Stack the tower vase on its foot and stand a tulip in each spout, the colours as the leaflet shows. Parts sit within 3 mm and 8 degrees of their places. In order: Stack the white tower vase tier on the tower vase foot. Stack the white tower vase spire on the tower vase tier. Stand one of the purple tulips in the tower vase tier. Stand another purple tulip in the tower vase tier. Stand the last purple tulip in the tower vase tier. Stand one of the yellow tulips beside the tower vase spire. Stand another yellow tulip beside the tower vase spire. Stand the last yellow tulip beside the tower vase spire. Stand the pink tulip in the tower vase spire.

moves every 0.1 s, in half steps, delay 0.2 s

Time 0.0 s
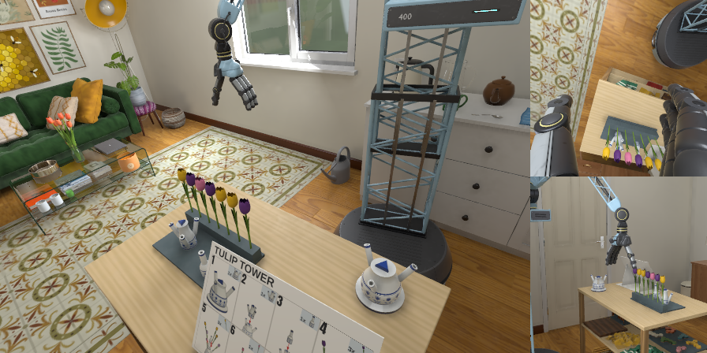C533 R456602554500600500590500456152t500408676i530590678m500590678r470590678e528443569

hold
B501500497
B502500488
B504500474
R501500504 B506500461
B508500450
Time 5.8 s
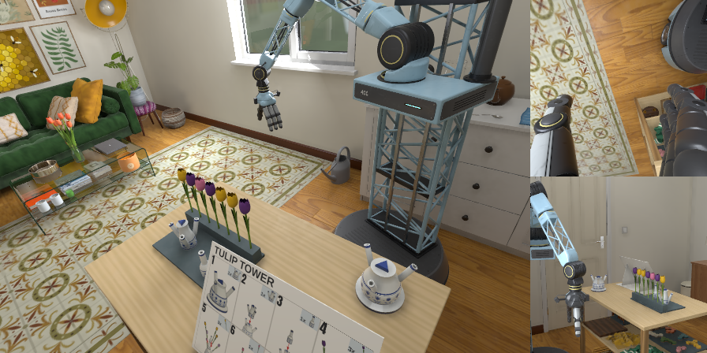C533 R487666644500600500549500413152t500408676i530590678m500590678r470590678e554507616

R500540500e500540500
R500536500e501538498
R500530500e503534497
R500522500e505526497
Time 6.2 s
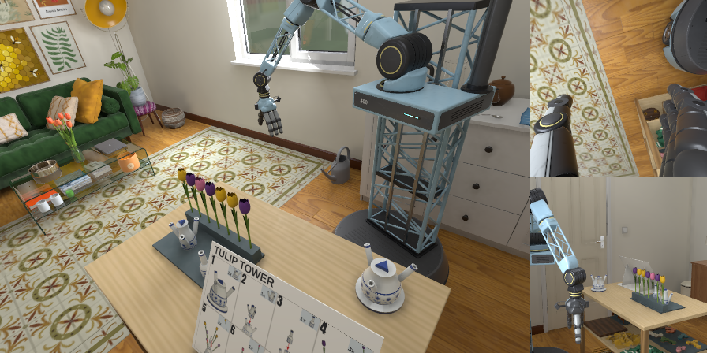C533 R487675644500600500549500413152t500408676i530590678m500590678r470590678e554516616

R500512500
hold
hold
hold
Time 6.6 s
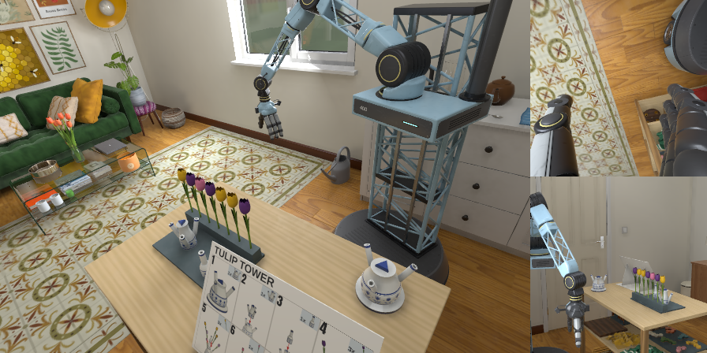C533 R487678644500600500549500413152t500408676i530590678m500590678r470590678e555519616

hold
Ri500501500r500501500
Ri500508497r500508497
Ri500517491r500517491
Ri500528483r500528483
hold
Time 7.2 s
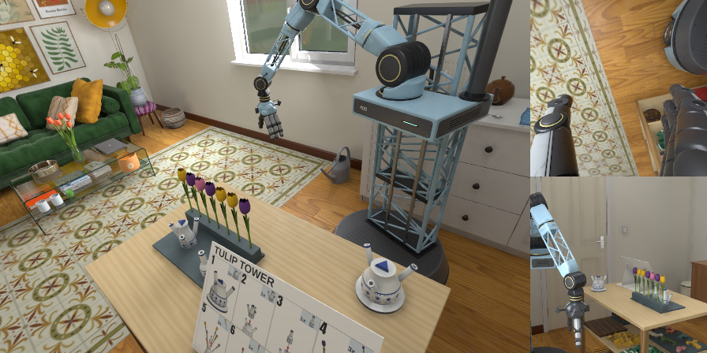C533 R487678644500600500549500413152t500408676i530598675m500590678r470598675e555519616

Ri500515488r500515488
Ri500508493r500508493
hold
hold
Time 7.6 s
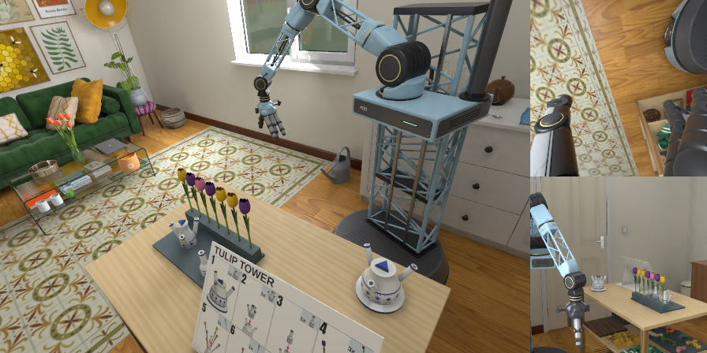C533 R487678644500600500549500413152t500407676i530622659m500590678r470622659e555519616

R500494479500504500500t500503500m500498500
R500484454500508500500t500506500m500494500e502480488
R497472424499514502500t500509500m500492500e503462478
R498464403497520501500t500510500m500491500
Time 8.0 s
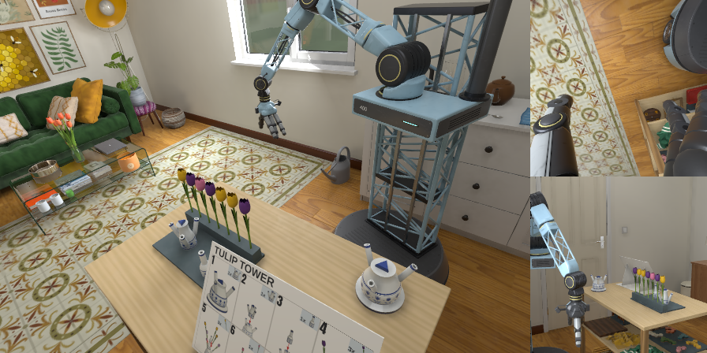C533 R487676640500600500547500412152t500411676i530625657m500587679r470625657e555517615

R494456382496524501500t500510499m500490499e493442456
R493454372496524501500t500508499m500490499e494442452
R497452373496526501500t500507500m500490500e490440440
R495452370496526501500t500506500m500490500e492444441
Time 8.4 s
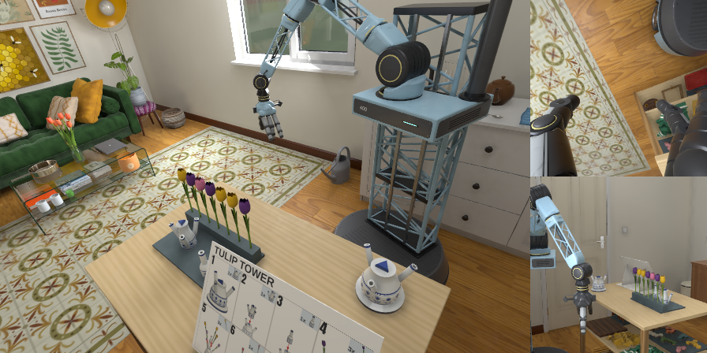C533 R486668617499600498532499405127t500423676i530625657m500574678r470625657e554505606

R494454368496526501500t500507500m500489500e494450446
R497454371496524501500t500507500m500489500
R497456371494524498500t500508500m500489500e496456446
R496456368494526498500t500508500m500489500e498460447
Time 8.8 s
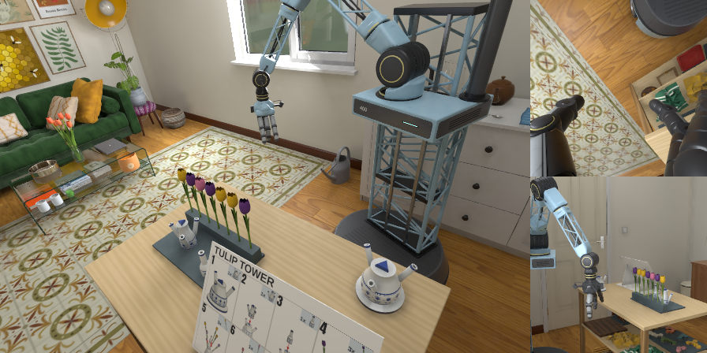C533 R485658591497600497514497401107t500430676i530625657m500561678r470625657e551493592

R497456371494526500500t500509500m500489500e494458439
R497456371496526501500t500509499m500495500e497462444
R498456369496524501500t500509499m500495500
R500460370494524498500t500509500m500496500e500470448
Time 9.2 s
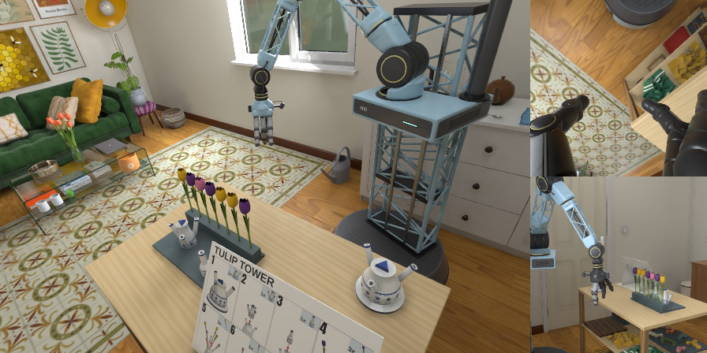C533 R484649563496600495495495400086t500439676i530625657m500549678r470625657e550484579

R500460370494526498500t500509500e498472447
R500462368494526498500t500500501m500499500e497476449
R502462368494524500500t500506500i500497503m500488499r500497503e498474441
R502462368494524500500t500501500i500500501m500499500r500500501
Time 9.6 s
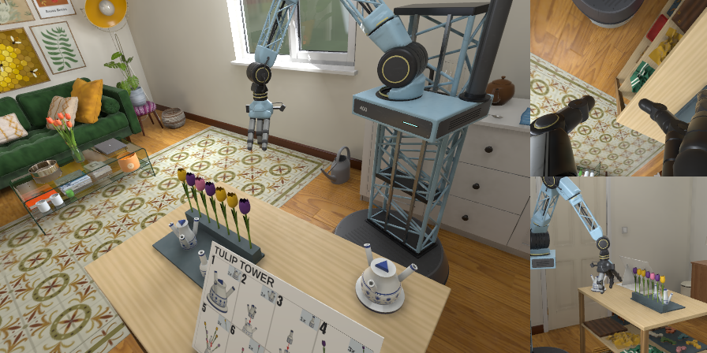C533 R484641536495600493476492403074t500448676i530625657m500545678r470625657e550477566

R502462368494526500500t500504500
R505464367494526498500t500504500
R505466367494526498500
R505466367494524498500
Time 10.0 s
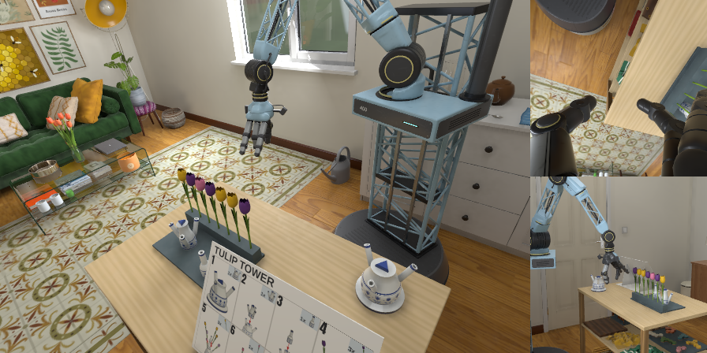C533 R484633509494599491458489410069t500451676i530624658m500543678r470624658e549472549

R505466367494524498500
R507468372494524500500
R505472392494522500500
R505478413496516499500
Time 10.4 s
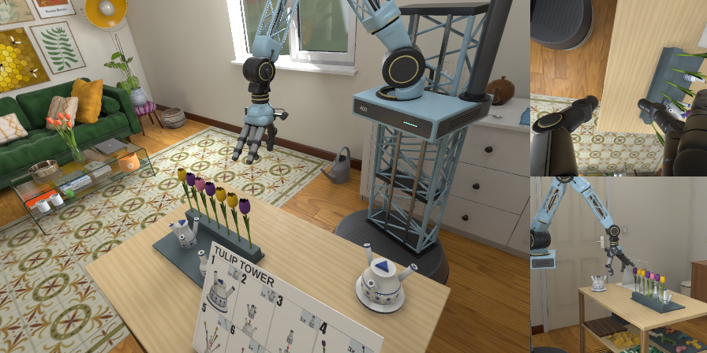C533 R485626482493599489442487419068t500453676i530624658m500544678r470624658e550468533

R503482425496514499500
R502482429496514499500e506494454
R504482434496512499500e513492447
R502488454e510494461
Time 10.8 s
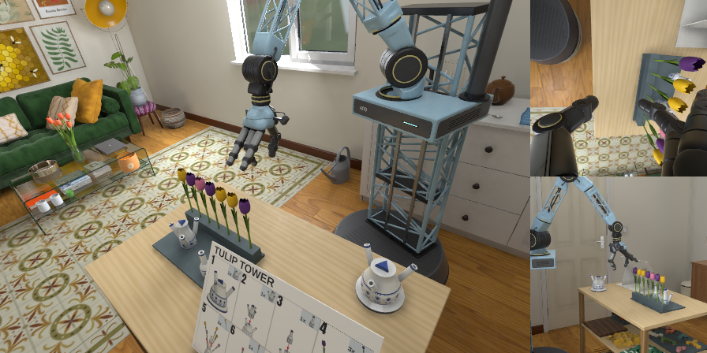C533 R486622465492599488433486427067t500453676i530624658m500544678r470624658e551467522

R500496479497502501500
hold
hold
hold
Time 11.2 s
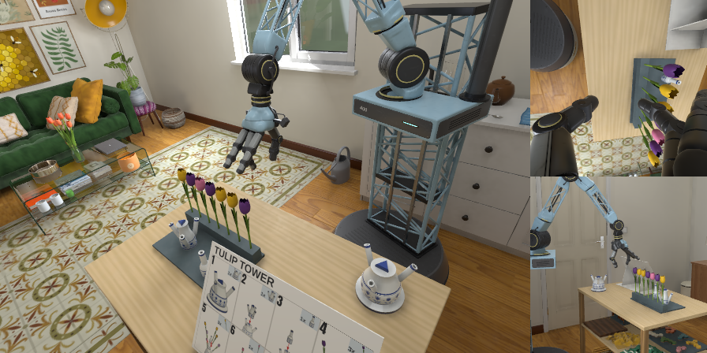C533 R486620459491599487431485430067t500453676i530624658m500544678r470624658e552466517

hold
hold
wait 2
R498498499
R496498499500498500500
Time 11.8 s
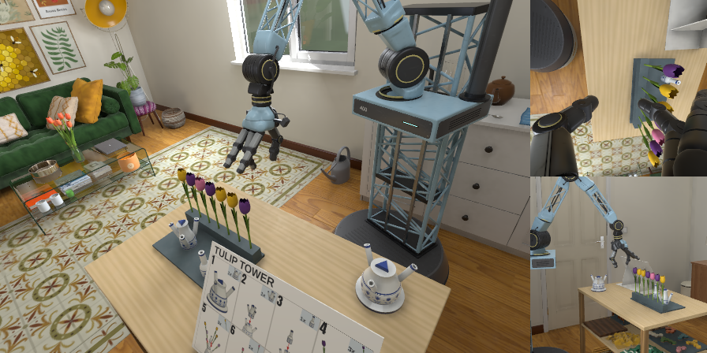C533 R486620459491599487431484429067t500453676i530624658m500544678r470624658e552466517

R490498497501496503500
R486498498501494504500
R480498496501490509500
R475496494501488511500
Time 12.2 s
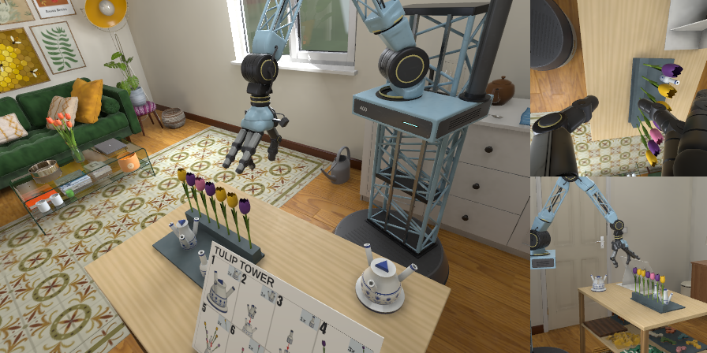C533 R484620458490599487433484428067t500453676i530624658m500544678r470624658e552466517

R470494490503486511500
R463494490502484513500
R460492487501480515500
R456488486503478518500
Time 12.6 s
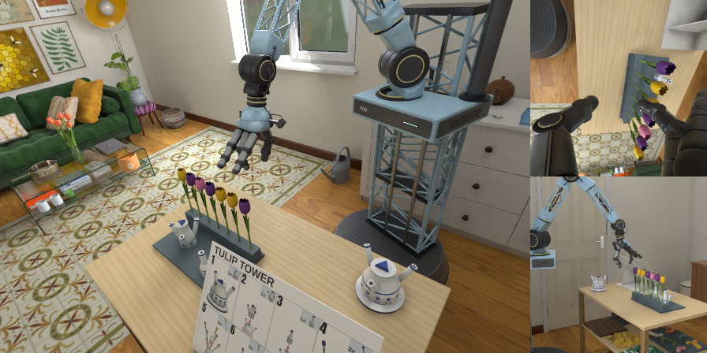C533 R478619457484598487442480421067t500453676i530624658m500544678r470624658e551467516

R451486482504476520500
R448484477503474522500
R445482474503470524500
R443480473505468525500
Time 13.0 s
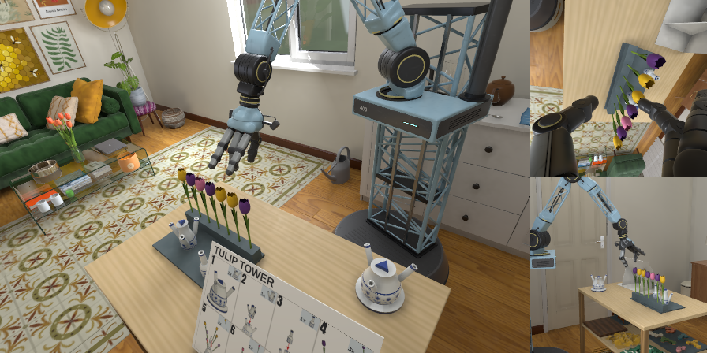C533 R468616453474595485460475412067t500453676i530624658m500544678r470624658e550468514

R441478467507466525500e490506486
R439474460506464527500e490506486
R440472458505462529500e493506483
R441468454507460530500e497506478
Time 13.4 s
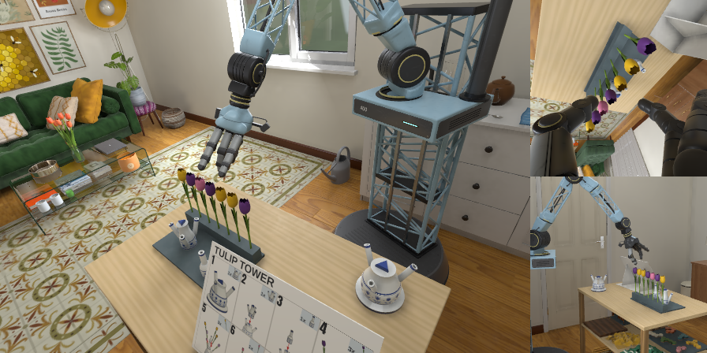C533 R455612446462590481487474404067t500453676i530624658m500544678r470624658e547469511

R445466449509458532500e497506476
R446464445509456532500e495506475
R450462440511454533500e496506473
R453460437511452533500e496506472
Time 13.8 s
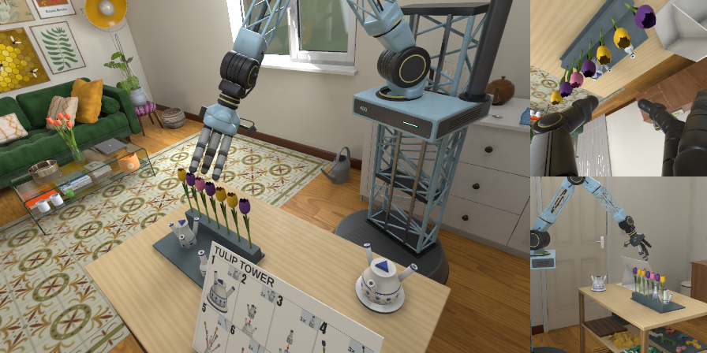C533 R443605436450582473522481404067t500453676i530624658m500544678r470624658e545471508

R459460432512452533500e497506470
R464460430512450533500
R471462428514448534500
R475462427514448534500
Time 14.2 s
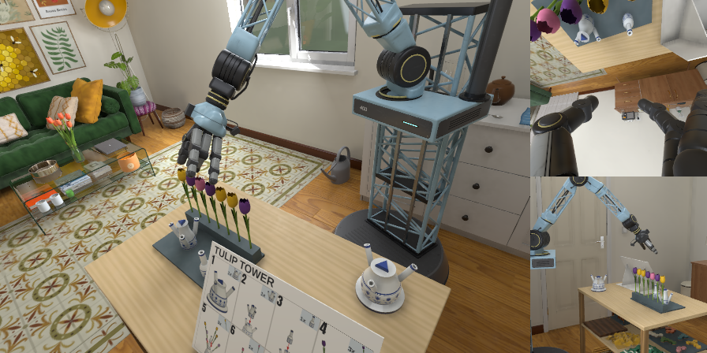C533 R434597421444573461556499417067t500453676i530624658m500544678r470624658e543473505

R485462424516446535500e506506456
R491464424516446535500e506506456
R497468425519444533500e502508461
R501470425519444533500e497510470
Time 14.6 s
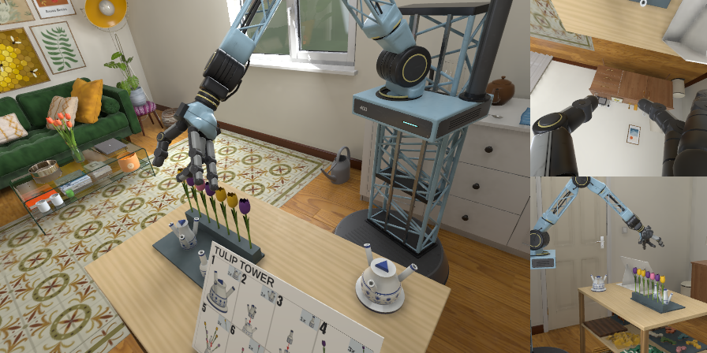C533 R431590406445566448581524446067t500453676i530624658m500544678r470624658e542475498

R507476431519446533500e494512473
R513482433519446533500e493512477
R518486438521446532500e493512477
R523492442524446531500e495512475
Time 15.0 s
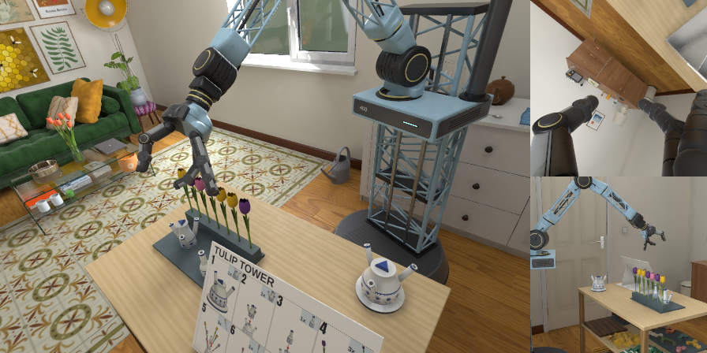C533 R432585391454562437586549485067t500453676i530624658m500544678r470624658e542477491

R525498449524446531500
R529502455524446529500
R529504463525448527500
R530508465525448527500
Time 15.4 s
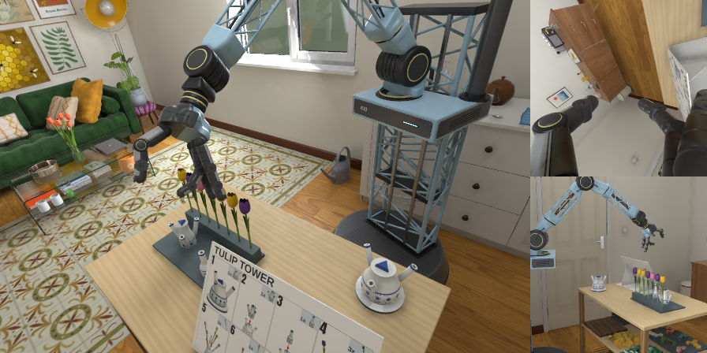C533 R438585380466565432570566527067t500453676i530624658m500544678r470624658e541480485

R528514473526450525500
R523516480528452526500
R522514484528454524500
R522514490527456521500e499512477
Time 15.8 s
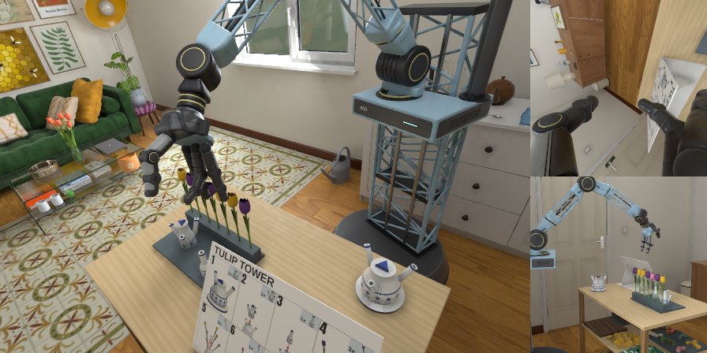C533 R443587374477573435541568561067t500453676i530624658m500544678r470624658e542482479

R518516495527456521500e498512480
R514516502527458521500e500510479
R514516502527460519500e504510474
R509514505528464517500e504510474
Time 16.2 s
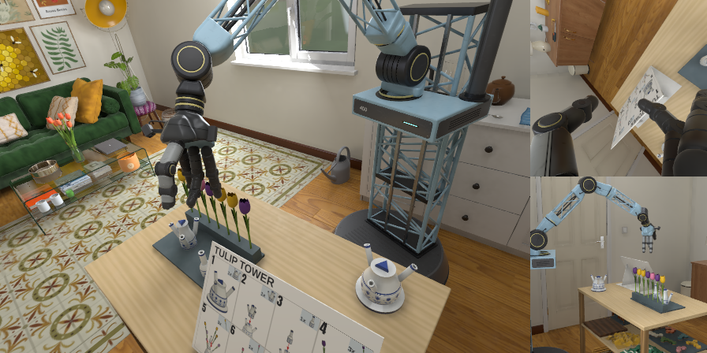C533 R447591373485581444507557582067t500453676i530624658m500544678r470624658e542484474

R503512509526466517500
R503510511526468517500
R502508513525470514500
R500506513525472512500
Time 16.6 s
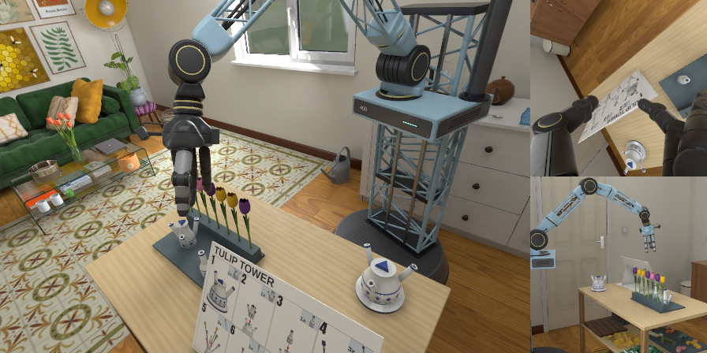C533 R449594375486589457479540589067t500453676i530624658m500544678r470624658e543486470

R495506515524476512500
R496504513522478511500e502508486
R496500511520480511500
R494498513518482510500
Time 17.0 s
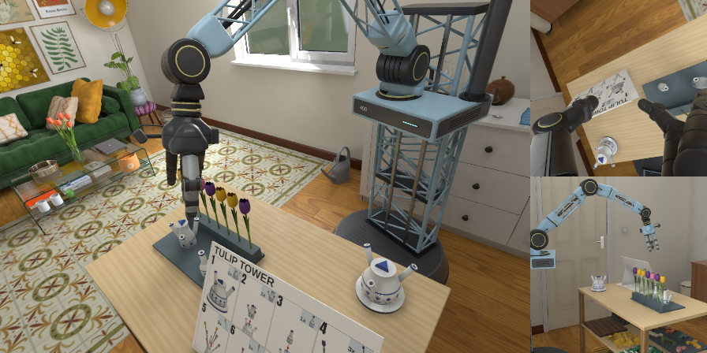C533 R448595378486594469459523589067t500453676i530624658m500544678r470624658e544488465

R494498513516484509500
R494500511515486507500
R495498509513488506500
R496498507511490506500
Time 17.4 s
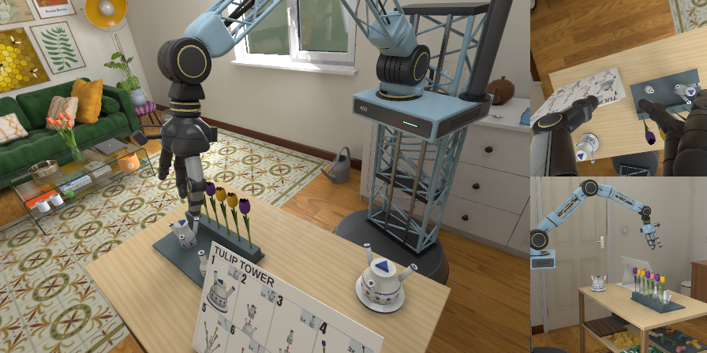C533 R447595381483596479448509585067t500453676i530624658m500544678r470624658e545489463

R498498506509492505500
R498500506508494502500
R497500503
hold
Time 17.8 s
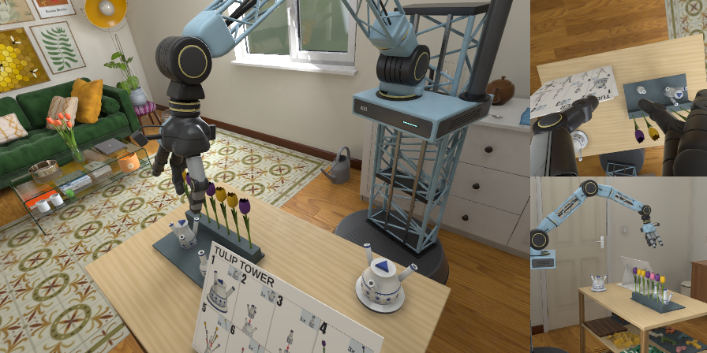C533 R446594382481597484442502582067t500453676i530624658m500544678r470624658e545489461

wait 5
R499498502
hold
hold
hold
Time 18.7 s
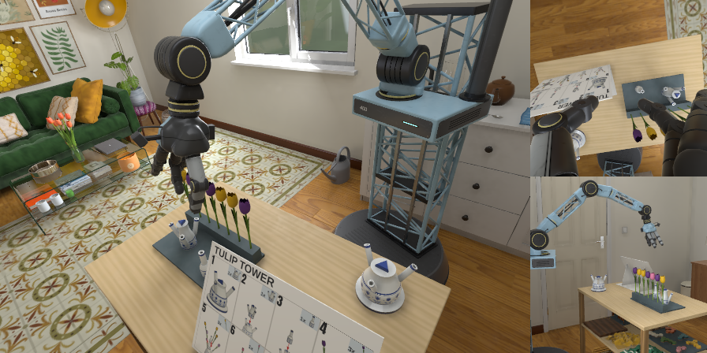C533 R446594382481597484442502581067t500453676i530624658m500544678r470624658e545489461

R491512514503498499500
R480526529503498497500
R464542545506498496500
R453552556506498494500
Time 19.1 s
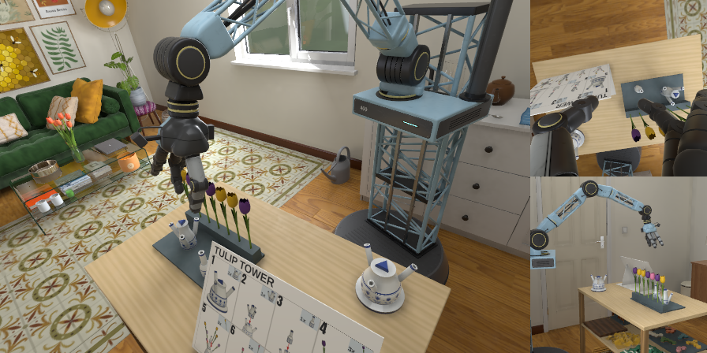C533 R444597385482597486441501581067t500453676i530624658m500544678r470624658e543491462

R443560561506498494500
R434562561506498494500e438552518
R432562560506498494500
R432562560506498494500
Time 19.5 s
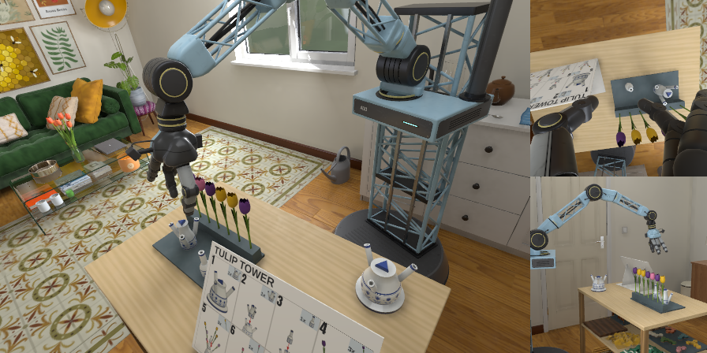C533 R433608397487599490440500580067t500453676i530624658m500544678r470624658e533499464

R438562564506496494500
R441564567506498494500
R449564574504498493500
R457566576504498495500
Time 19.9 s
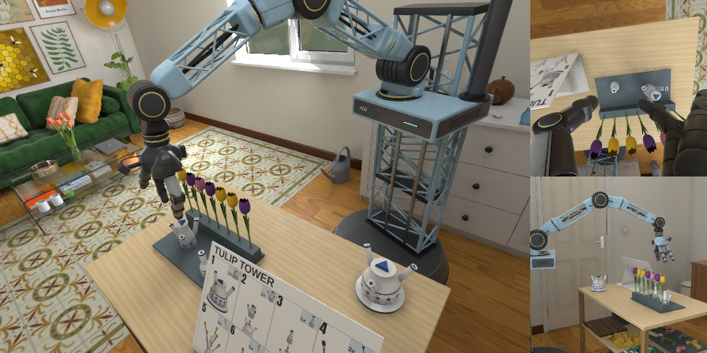C533 R420621410492600494438500579067t500453676i530624658m500544678r470624658e521512467

R464564581506498496500
R470564581506498496500
R476564583506498496500
R480560582504498495500
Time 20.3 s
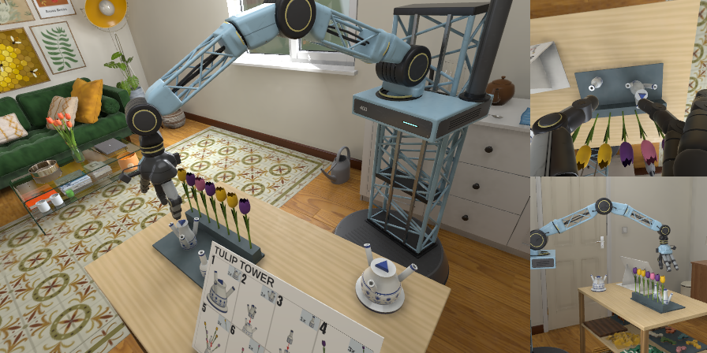C533 R413635427497600498437500578067t500453676i530624658m500544678r470624658e512522473

R487552567
R491544548503500499500
R497532522503500499500
R499522508
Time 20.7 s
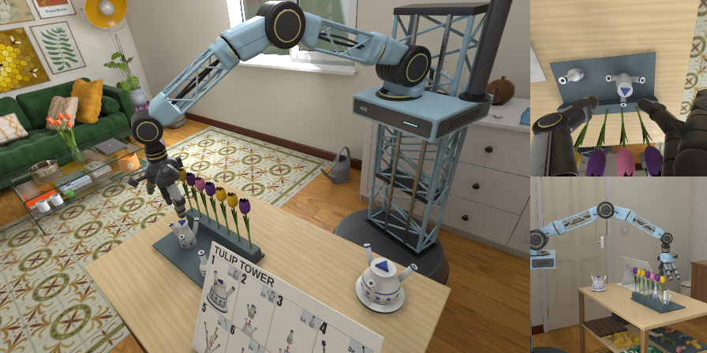C533 R409646441500600499436500577067t500453676i530624658m500544678r470624658e508527478

R499512502
hold
hold
hold
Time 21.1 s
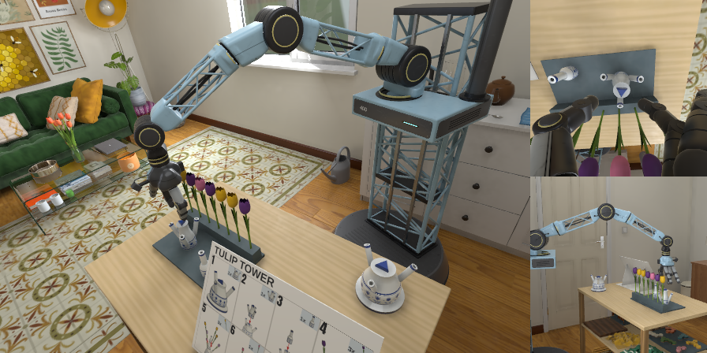C533 R409649442500600500436500577067t500453676i530624658m500544678r470624658e507529478

R500514500t500504500m500497500
R500532500t500507500m500493500
R497554501t500510500m500490500
R497562501t500511500m500489500
R499560502500502500500t500512500m500488500
